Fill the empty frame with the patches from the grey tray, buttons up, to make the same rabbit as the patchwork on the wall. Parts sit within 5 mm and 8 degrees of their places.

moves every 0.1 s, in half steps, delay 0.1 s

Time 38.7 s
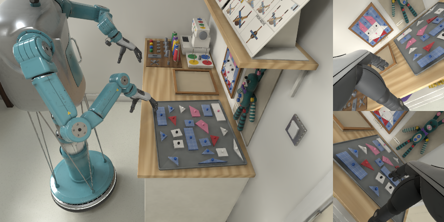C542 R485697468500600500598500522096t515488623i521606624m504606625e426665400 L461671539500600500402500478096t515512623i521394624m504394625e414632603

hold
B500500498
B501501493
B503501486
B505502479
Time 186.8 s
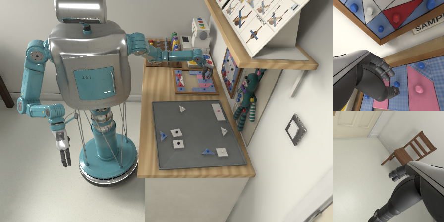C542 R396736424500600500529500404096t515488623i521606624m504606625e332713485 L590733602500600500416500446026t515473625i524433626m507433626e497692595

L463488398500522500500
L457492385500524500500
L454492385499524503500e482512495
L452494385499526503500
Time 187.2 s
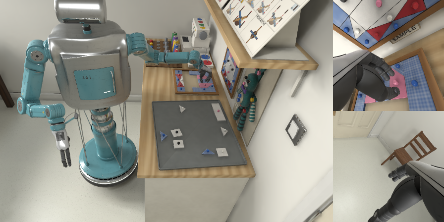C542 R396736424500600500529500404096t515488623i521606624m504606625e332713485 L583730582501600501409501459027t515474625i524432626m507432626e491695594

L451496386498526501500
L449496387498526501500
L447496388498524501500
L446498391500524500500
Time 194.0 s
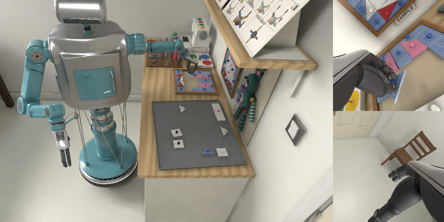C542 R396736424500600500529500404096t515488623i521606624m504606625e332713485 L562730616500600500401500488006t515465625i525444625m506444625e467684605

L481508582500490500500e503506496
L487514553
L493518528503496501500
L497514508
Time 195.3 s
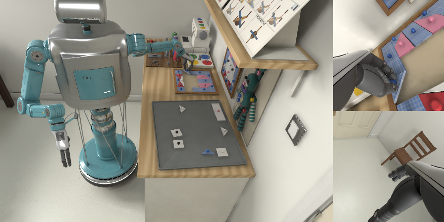C542 R396736424500600500529500404096t515488623i521606624m504606625e332713485 L559737632500600500401500483006t515465625i525444625m506444625e468687604

L503510505
L504506503
L501504502
L500502500
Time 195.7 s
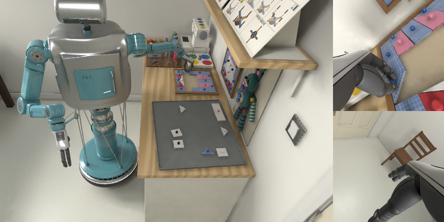C542 R396736424500600500529500404096t515488623i521606624m504606625e332713485 L559739633500600500401500483006t515465625i525444625m506444625e469687603

hold
L500502500
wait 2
Lt500497499i499502500m500501500
L500500500t500501500i500501500m500501500
Li500499500m500499500
Lt500501500i500498500m500498500
Lt500502500i500497500m500497500
L500496500t500503500i500497500m500497500
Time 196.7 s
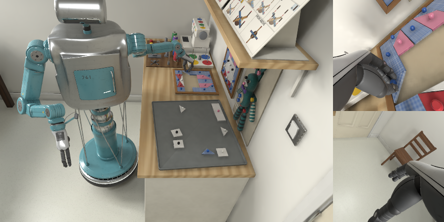C542 R396736424500600500529500404096t515488623i521606624m504606625e332713485 L559739633500600500401500483009t515467625i525442626m506443626e469687603

L500480500t500508500i500490500m500491500
L501462497m500491500
L502462477i499493500
L503470450500498500500
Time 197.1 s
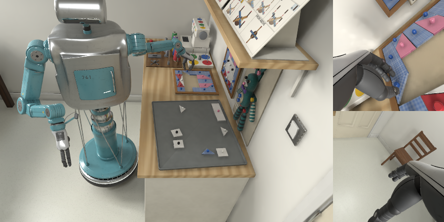C542 R396736424500600500529500404096t515488623i521606624m504606625e332713485 L559734632500600500401500483025t515474625i525433626m506434626e468686604

L504480416500496500500
L509486387500496500500
L508492372498496501500e496538473
L509494370498496501500
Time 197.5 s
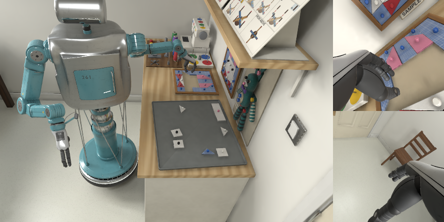C542 R396736424500600500529500404096t515488623i521606624m504606625e332713485 L560730613500600501402500481028t515475625i524432626m506432626e465688603

L510494371500494500500t500499500
L510494371500494500500
L508496372
L508496372498496501500
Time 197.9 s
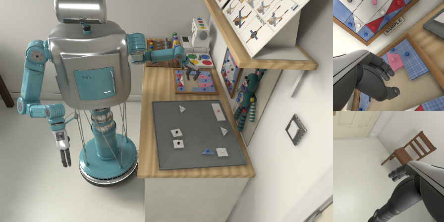C542 R396736424500600500529500404096t515488623i521606624m504606625e332714485 L562729586500600501403500477027t515474625i524432626m506432626e468696596

L508496372498496501500
L508498372500494500500
L508498372500494500500
L510498371
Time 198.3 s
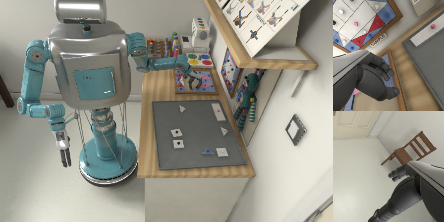C542 R396736424500600500529500404096t515488623i521606624m504606625e332714485 L564728559500600501404500473027t515474625i524432626m506432626e478704587

L511500373498496501500
L508500372498496501500
L508500372500496500500
L508500372500496500500
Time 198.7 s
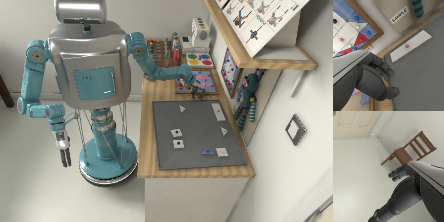C542 R396736424500600500529500404096t515488623i521606624m504606625e332714485 L566728532500600500405500470027t515474625i524432626m506432626e492711572

L508502372500494500500e558504408
L508502372e552498404
L509504374498496501500e543494400
L508504372498496501500
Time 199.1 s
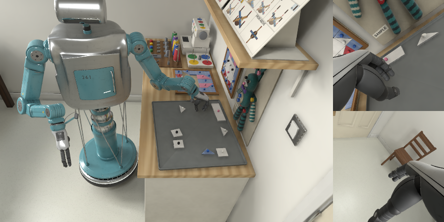C542 R396736424500600500529500404096t515488623i521606624m504606625e332713485 L567729505500600501406500467027t515474625i524432626m506432626e505712553

L508504372500494500500
L508504372
L508506372497496499500
L508506372497496499500
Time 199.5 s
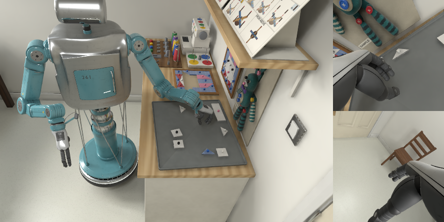C542 R396736424500600500529500404096t515488623i521606624m504606625e332713485 L569730478500600501407500463027t515474625i524432626m506432626e511709529

L507508370497496499500
L509510374498496501500
L506514391498496501500
L505520413
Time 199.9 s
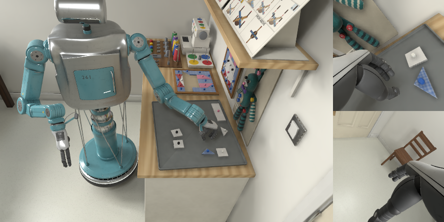C542 R396736424500600500529500404096t515488623i521606624m504606625e332713485 L571731451499600501409500459027t515474625i524432626m506432626e511699505

L503522445497498499500
L501520473
L498514490
hold
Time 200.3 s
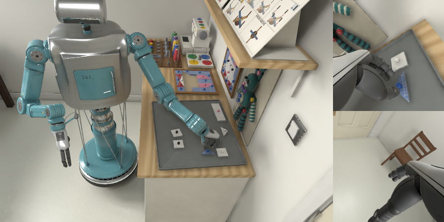C542 R396736424500600500529500404096t515488623i521606624m504606625e332713485 L572735441500600500409500458027t515474625i524432626m506432626e510690494

L500502500
hold
hold
L502516499t500493500i500507500m500506500
L502528499
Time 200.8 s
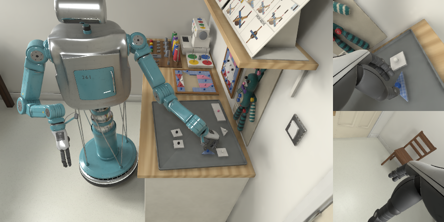C542 R396736424500600500529500404096t515488623i521606624m504606625e332713485 L572736441500600500409500458027t515474625i524432626m506432626e510690494

L500526500i500507500m500506500
L500516500t500494499i500507499m500506499
L500508500t500494499i500507499m500506499
Lt500495500i500506500m500505500
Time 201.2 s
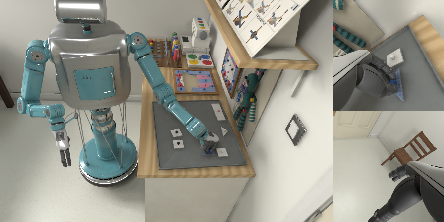C542 R396736424500600500529500404096t515488623i521606624m504606625e332713485 L572740441500600500409500458010t515466625i524441626m506441625e510690493

Lt500499500i500501500m501500500
Lt501496498i499501499m500501499
Lt501495498
Lt501493498i499504499m500504499
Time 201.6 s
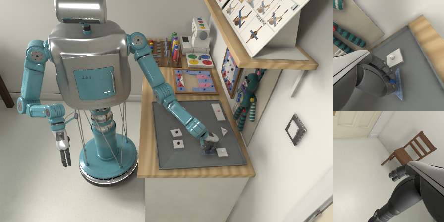C542 R396736424500600500529500404096t515488623i521606624m504606625e332713485 L572740441500600500409500458008t515465624i524443625m506441625e510690493

hold
L500498500m500504499
L500490500
L498476501
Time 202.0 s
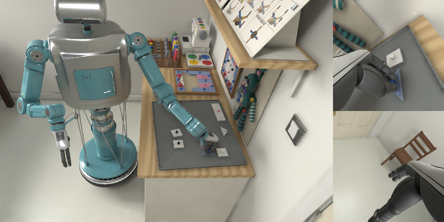C542 R396736424500600500529500404096t515488623i521606624m504606625e332713485 L572740441500600500409500458007t515464624i524444626m507442626e510690493

L500464509500504500500
L499458521500510500500
L497466546500524500500e512546563
L494478571500536500500e516562599
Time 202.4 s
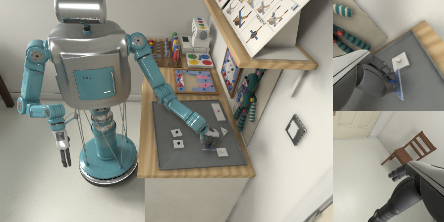C542 R396736424500600500529500404096t515488623i521606624m504606625e332713485 L571733444500600499407500463006t515464624i524444626m506442626e510693496

L492488599501550502500
L491492617501560502500
L490494629500566500500
L489496631500568500500
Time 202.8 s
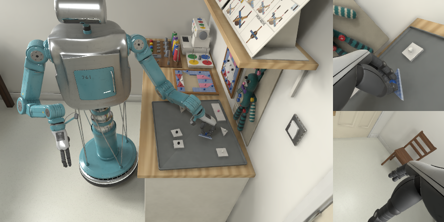C542 R396736424500600500529500404096t515488623i521606624m504606625e332713485 L570730465500600500400500500006t515464624i524444626m506442626e513706522

L487496632500570500500
L489498631500570500500
L490498633500568500500
L490498633501568502500
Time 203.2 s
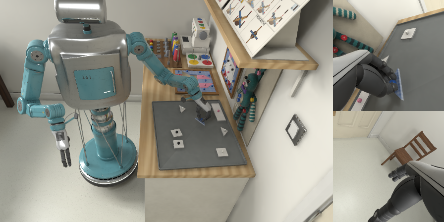C542 R396736424500600500529500404096t515488623i521606624m504606625e332713485 L567730493500600500413500549006t515464624i524444626m506442626e511707559

L487500632501568502500
L487502632501568502500
L490502633500568500500e463444586
L490502633500568500500e473450564
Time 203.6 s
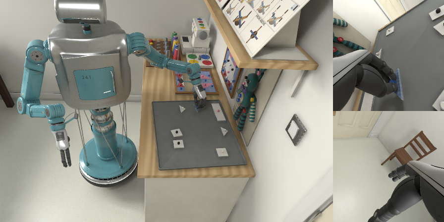C542 R396736424500600500529500404096t515488623i521606624m504606625e332713485 L565730525500600500452500588006t515464624i524444626m506442626e501693591

L489502631500568500500e484456545
L488502629500570500500e498460532
L486504630501570502500
L488506629501570502500
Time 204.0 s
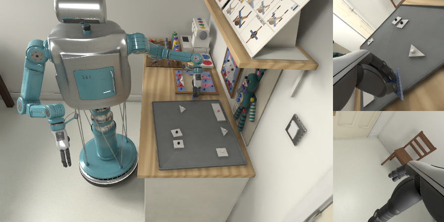C542 R396736424500600500529500404096t515488623i521606624m504606625e332713485 L563730549501600500493501600006t515464624i524444626m506442626e498686598

L489506612501562502500
L489510589501550502500
L492516559503532501500
L495522531503518501500
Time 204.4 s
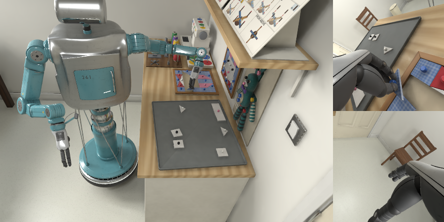C542 R396736424500600500529500404096t515488623i521606624m504606625e332713485 L561731572501600499534501594006t515464624i524444626m506442626e503679601

L497518512
hold
hold
hold
L500512500
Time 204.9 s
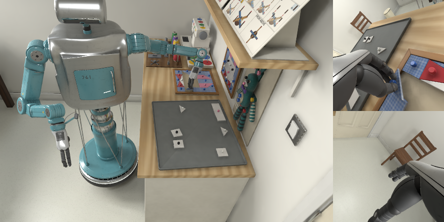C542 R396736424500600500529500404096t515488623i521606624m504606625e332713485 L560734573500600500537500593006t515464624i524444626m506442626e504679600

L498522501501498502500
L498524501
L500518500
L501512497
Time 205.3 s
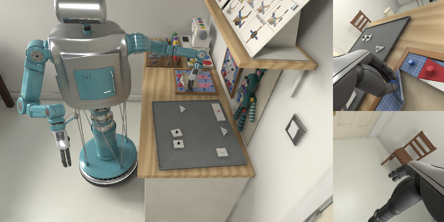C542 R396736424500600500529500404096t515488623i521606624m504606625e332713485 L560737573499600500536500593006t515464624i524444626m506442626e504680600

L503506496
L503504496
L501504497
Lt500495499i500503499m500504498
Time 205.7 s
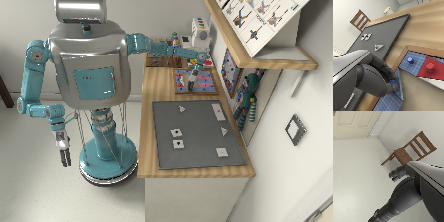C542 R396736424500600500529500404096t515488623i521606624m504606625e332713485 L561739573499600500536500593006t515464624i524444626m506442626e505681599

hold
hold
L500500500t500497499i499501499m500502499
L500498500t500499500i499500500m500500501
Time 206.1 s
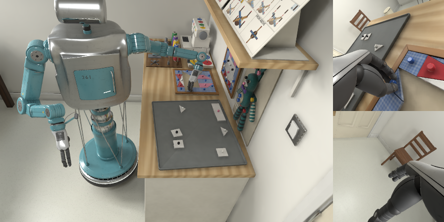C542 R396736424500600500529500404096t515488623i521606624m504606625e332713485 L561739573499600500536500593007t515465625i525444626m507443625e505681599

Lt500501500i500499500m500499500
Lt500502500i500498500m500498500
Lt500502500i500497500m500497500
L500498500t500503500i500497500m500497500
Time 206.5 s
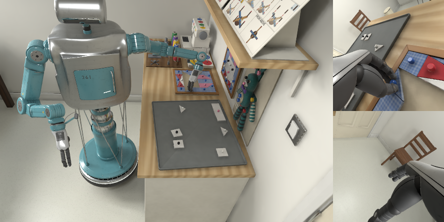C542 R396736424500600500529500404096t515488623i521606624m504606625e332713485 L561739573499600500536500593010t515467625i524443625m507441626e505681599

L500480500t500507500i500491500m500492500
L498462496i500491500m500492500
L493456481
L485460459500498500500
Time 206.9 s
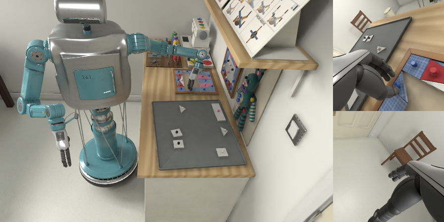C542 R396736424500600500529500404096t515488623i521606624m504606625e332713485 L560734572500600500536500593025t515473625i524434625m507433626e504680600

L475470428
L465482404500496500500
L460494393
L459500391498496501500
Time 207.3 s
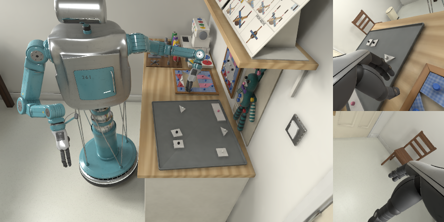C542 R396736424500600500529500404096t515488623i521606624m504606625e332713485 L555728556500600501534499594027t515474625i524432626m507432626e501681601

L459504391498496501500e500520487
L461510395e508518483
L468522409497498499500
L474532426497496499500
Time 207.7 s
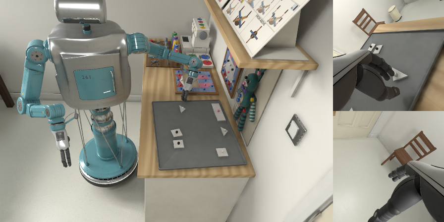C542 R396736424500600500529500404096t515488623i521606624m504606625e332713485 L546730533500600501533499595027t515474625i524432626m507432626e501685598

L484530452
L492522477
L498512492
hold
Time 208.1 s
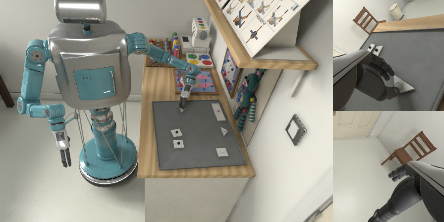C542 R396736424500600500529500404096t515488623i521606624m504606625e332713485 L543735525500600500531500595027t515474625i524432626m507432626e502689594

hold
hold
L499514503t500493500i500506500m500506500
L499528503
L499528503t500493500i500506500m500506500
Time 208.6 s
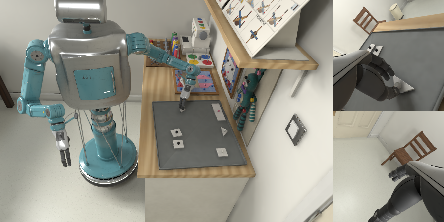C542 R396736424500600500529500404096t515488623i521606624m504606625e332713485 L543736525500600500531500595025t515473625i524433626m507433626e502690594

L500516500t500494500i500506500m500506500
L500506500t500494500i500506500m500506500
Lt500494500i500506500m500506500
Lt500499499i500506499m500501499
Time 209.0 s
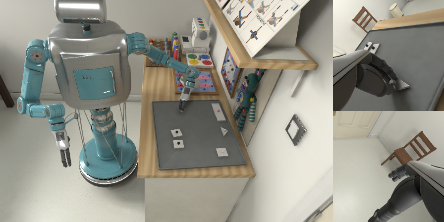C542 R396736424500600500529500404096t515488623i521606624m504606625e332713485 L543740525500600500531500595009t515465625i524441626m507441626e501691593

Lt500496498i499502499m499503498
Lt501491497i499502499m499505498
L500502500t501491498m500504499
Lt501493499
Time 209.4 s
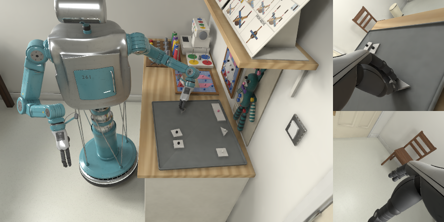C542 R396736424500600500529500404096t515488623i521606624m504606625e332713485 L543740525500600500531500595007t515464625i524444625m506442626e501691593

hold
hold
Lt500493498
Li499503499m499504498
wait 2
L500490500
L500476500
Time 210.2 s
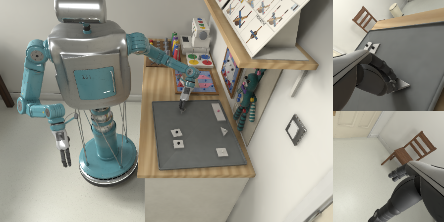C542 R396736424500600500529500404096t515488623i521606624m504606625e332713485 L543740525500600500531500595006t515464625i524443626m506442626e501691593

L502462504500496500500
L502458508500490500500
L501466521501478502500
L503480534501464502500
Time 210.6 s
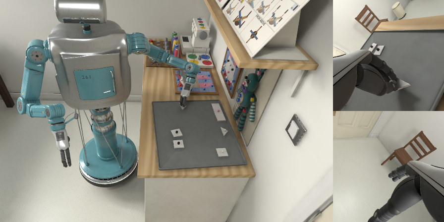C542 R396736424500600500529500404096t515488623i521606624m504606625e332713485 L543733526500600500526500597006t515464625i524443626m506442626e501689595

L504490547500448500500
L507494557500438500500
L507494561500432500500
L505496562500432500500
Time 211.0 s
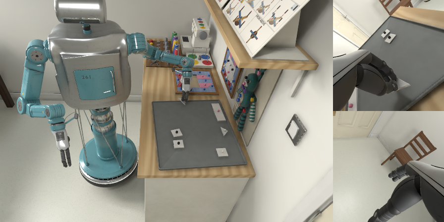C542 R396736424500600500529500404096t515488623i521606624m504606625e332713485 L544730537499600500487500599006t515464625i524443626m506442626e489689600

L505498562500432500500
L507498561500432500500
L508498563502432499500
L507498561502434499500t499493498e439518483
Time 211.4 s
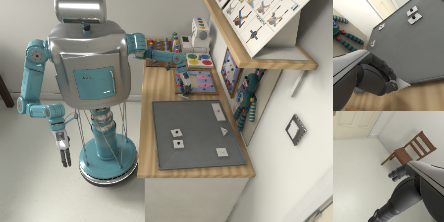C542 R396736424500600500529500404096t515488623i521606624m504606625e332713485 L546730550499600500441500581006t515464625i524443626m506442626e472690601

L507498561500434500500
L505500562500432500500e454508486
L505500562500432500500e463484506
L505500562502432499500e475470516
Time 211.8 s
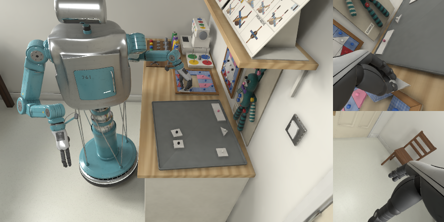C542 R396736424500600500529500404096t515488623i521606624m504606625e332713485 L547730563500600500410500543006t515464625i524443626m506442626e460693598

L507500561500432500500e485468520
L507500561500432500500e493472519
L506500559500432500500e504474518
L509500560500432500500e510488511
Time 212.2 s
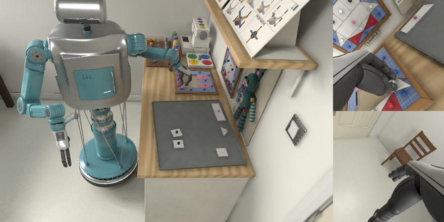C542 R396736424500600500529500404096t515488623i521606624m504606625e332713485 L548730576499600500400499495006t514464625i524443626m506442626e457687602

L507500561500432500500e513514494
L507500561500432500500e518532482
L507500561502432499500e525536479
L507502561502432499500e532530483
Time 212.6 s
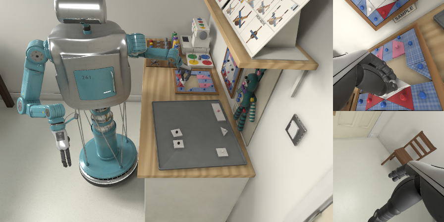C542 R396736424500600500529500404096t515488623i521606624m504606625e332713485 L550729589500600500415500448006t514464625i524443626m506442626e459688601

L507502561500432500500e541528483
L507502561501432502500
L507502561501432502500
L507502561500432500500
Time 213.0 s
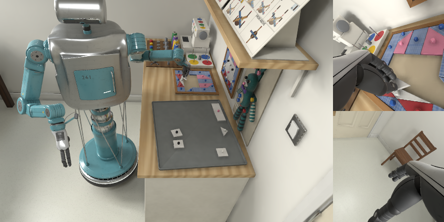C542 R396736424500600500529500404096t515488623i521606624m504606625e332713485 L551730602500600500450500413006t514464625i524443626m506442626e467694598

L507502561500432500500
L507502561503432501500
L507502561503432501500
L508502558500434500500e563494492
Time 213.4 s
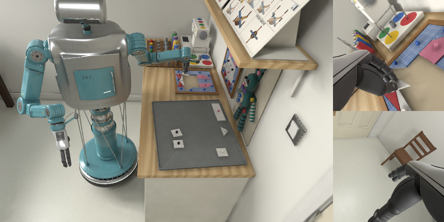C542 R396736424500600500529500404096t515488623i521606624m504606625e332713485 L553730617500600500504500400006t514464625i524443626m506442626e482698594

L506504550500444500500
L504508540503456501500
L501514526503472501500
L502518513500486500500
